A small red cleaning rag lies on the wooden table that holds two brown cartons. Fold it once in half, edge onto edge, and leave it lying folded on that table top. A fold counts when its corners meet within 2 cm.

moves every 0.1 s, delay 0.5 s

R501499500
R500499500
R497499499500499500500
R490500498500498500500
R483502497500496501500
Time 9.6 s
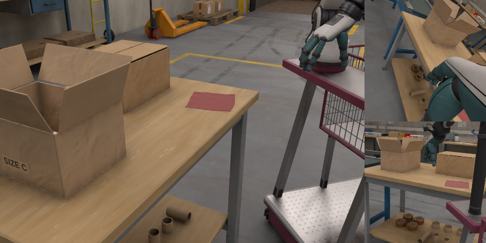C524 R603573509500600500404500472096t515488623i521606624m504606625r487607622e640459592

R476503496499495501500
R469504496499493501500
R463504497500492501500
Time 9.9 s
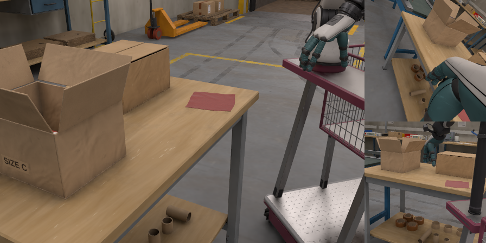C524 R603573509500600500404500472096t515488623i521606624m504606625r487607622e640459592

R457505499500490501500e481504493
R451507502500489502500e477505493
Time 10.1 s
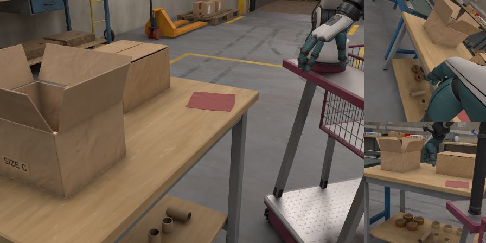C524 R601573508500600500404500471096t515488623i521606624m504606625r487607622e639460591

R447508507501488502500e475505494
R446510512501486502500e474506495
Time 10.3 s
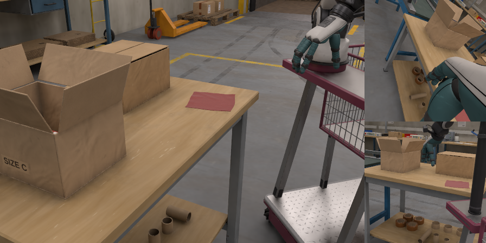C524 R596574507499600500406499467096t515488623i521606624m504606625r487607622e638460590

R444511519501486502500e472506498
R444511525502485502500e470507500
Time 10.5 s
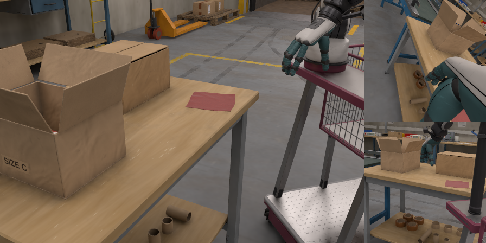C524 R588575506499600500408499461096t515488623i521606624m504606625r487607622e635461588

R443512532502484501500e468508503
R447514539502484501500e467508506
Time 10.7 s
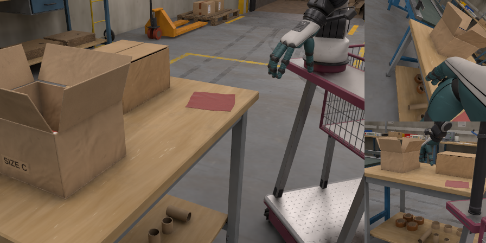C524 R577577507498600500411498454096t515488623i521606624m504606625r487607622e630462587

R453514545502485501500e467508509
R457514550502484500500e467509513
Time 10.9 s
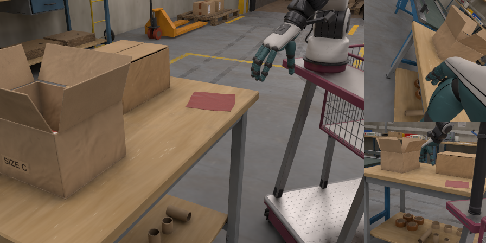C524 R565579509497600501416498445096t515488623i521606624m504606625r487607622e625463586

R463514554501484499500e467509516
R470514557501485499500e469509518
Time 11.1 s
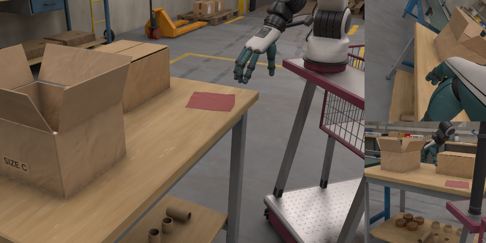C524 R553582514495600502423498436096t515488623i521606624m504606625r487607622e619464586

R477514556501486499500e471509520
R483513556500487498500e473509521
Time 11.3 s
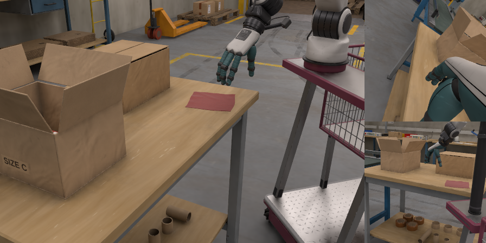C524 R542586522495600503431498427096t515488623i521606624m504606625r487607622e611466587

R488512555499488497500e476509522
R493510552499489497500e479508521
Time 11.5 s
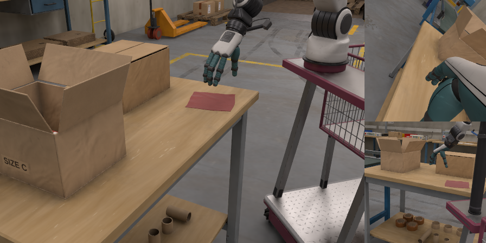C524 R532589532494600504440500420096t515488623i521606624m504606625r487607622e604468589

R497508546499491498500e483507520
R501507539499492498500e486506518
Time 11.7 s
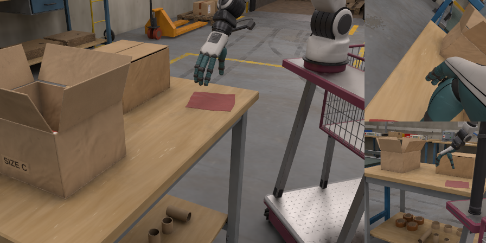C524 R525592544494600504450501413096t515488623i521606624m504606625r487607622e598470593

R502505532499493498500e489506515
R502503525499495498500e491505512
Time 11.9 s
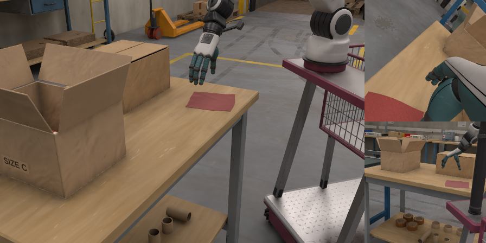C524 R521596556495600504459501409096t515488623i521606624m504606625r487607622e592472598

R503502517499497499500
R503501510
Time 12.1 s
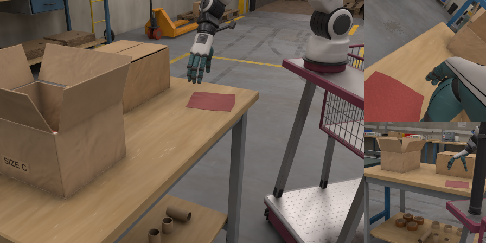C524 R519598567497600502467501406096t515488623i521606624m504606625r487607622e588473602

hold
R501498500
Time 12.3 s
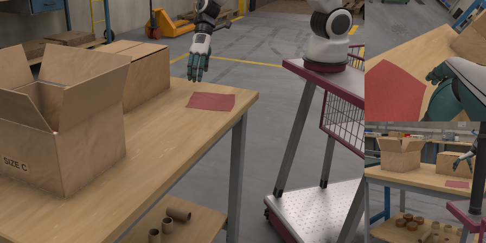C524 R519600576498600501473501404096t515488623i521606624m504606625r487607622e585475606

hold
hold
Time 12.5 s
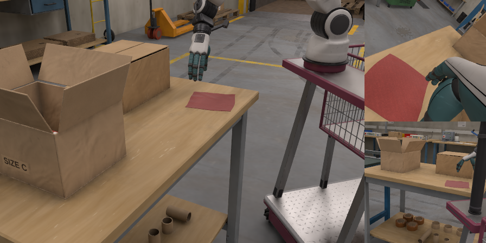C524 R519601582500600500477500403096t515488623i521606624m504606625r487607622e583476609

hold
hold
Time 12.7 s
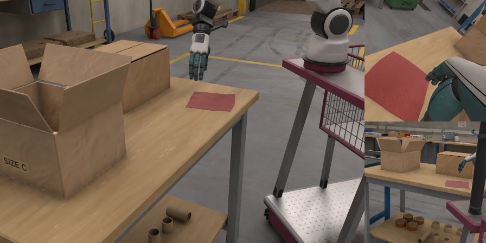C524 R519601585500600500478500402096t515488623i521606624m504606625r487607622e582476611

hold
R502497498
hold
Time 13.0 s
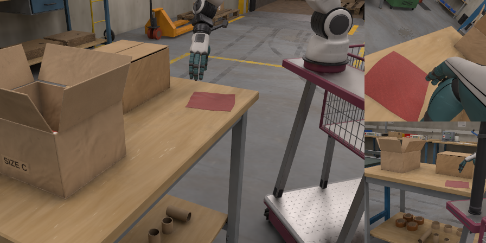C524 R519601585500600500478500402096t515488623i521606624m504606625r487607622e582476611

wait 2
R502501494t500510501i500490501m500489500r500489500
R503503488t500512501i500488501m500488500r500488500
R504503485t500513501i500487501m500488500r500489500
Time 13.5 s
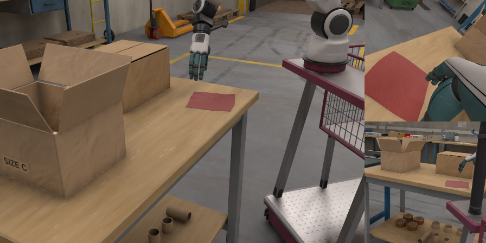C524 R519601585500600500478500402096t515488623i521606624m504606625r487607622e582476611

R504503485t500512500i500489500m500488500r500489500
R503503485t500512500i500488500m500488500r500488500
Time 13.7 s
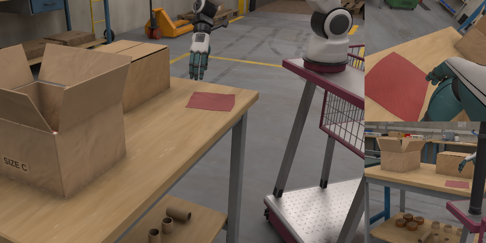C524 R520601584500600500478500402096t515488623i521606624m504606625r487607622e582476611

R503503486t500512500i500490500m500488500r500488500
R503503486t500512500i500489500m500488500r500488500
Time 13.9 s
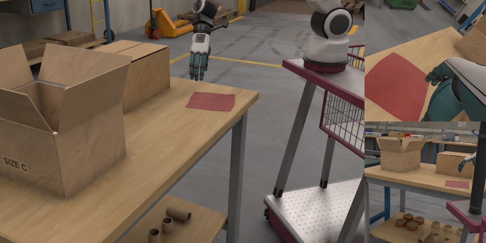C524 R520602583500600500478500402092t515493624i521600626m504601625r488601622e582476610

R503503486t500511500i500489500m500488500r500488500
R503503485t500509500i500495500m500495500r500495500
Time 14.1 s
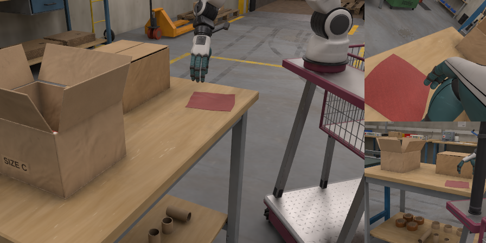C524 R520603580500600500478500402077t515501624i521592626m504594625r488594622e582476609

R504504485t500502500i500495500m500495500r500495500
R504504485t500502500
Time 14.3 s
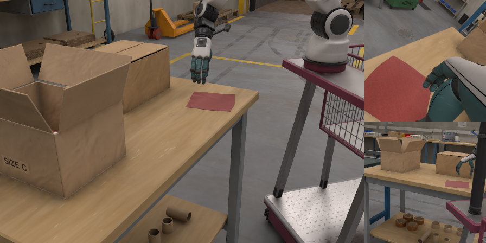C524 R521604577500600500478500402062t515508624i521584626m504585625r488586622e582476608

R503503486t500504499i500494499m500497499
R503503486500501500500t500502500i500499500m500499500
